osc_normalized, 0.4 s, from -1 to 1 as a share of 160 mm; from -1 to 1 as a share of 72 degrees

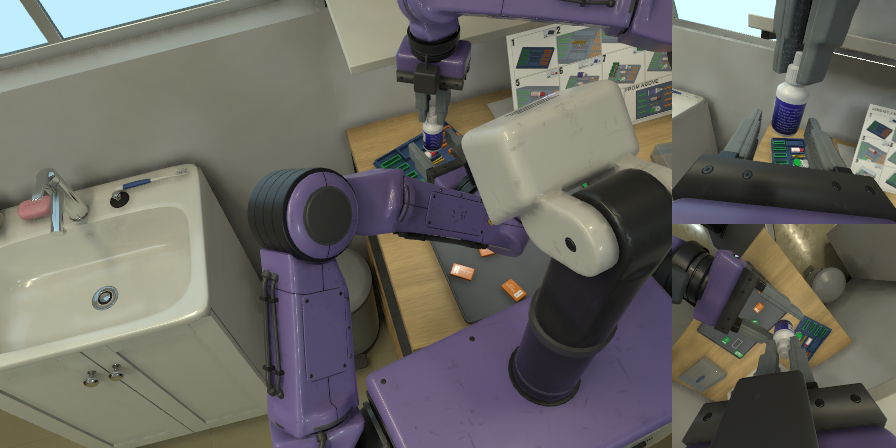R 474 -109 1209, 0 0 -100, 69 72 0, 18. L 472 -108 1135, 99 -1 -16, -1 -100 -1, 56. Base. Camera -71 197 1827, 56 -12 -82, -39 -91 -14

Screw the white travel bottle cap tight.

[0.000, 0.000, 0.000, 0.000, 0.000, 0.000, 1.00, 0.000, -0.003, -0.004, 0.000, 0.000, -0.001, 0.60, 0.000, 0.000, 0.000]
